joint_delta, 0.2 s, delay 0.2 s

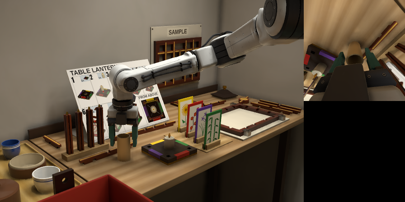R joints 78 72 -107 100 68 -77 -66, 767 -276 63, 0 -1 -100, 100 6 0, 65. Torso joints 518. Base. Camera 529 757 511, 13 -95 -28, -99 -14 0

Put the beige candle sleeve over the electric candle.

R500500501500501499500496
